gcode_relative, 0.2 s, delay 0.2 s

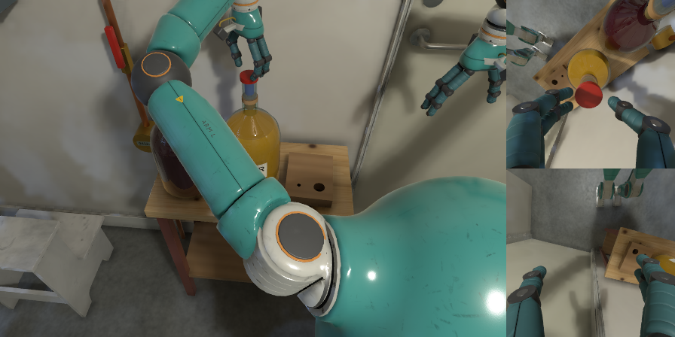R 372 -234 381, 0 0 -100, 0 100 0, 126, tips 0 -75 146, 12 74 147, -12 74 147. L 585 194 396, 3 -1 -100, 87 50 2, 50, tips 0 34 145, 12 -33 146, -12 -33 146. Base. Camera -145 315 867, 65 -11 -75, -19 -98 -2

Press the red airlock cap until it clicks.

T2 G91 G1 X0.1 Y-0.1 Z-5.9 A0.1 B0.4 C0.0 S50.1
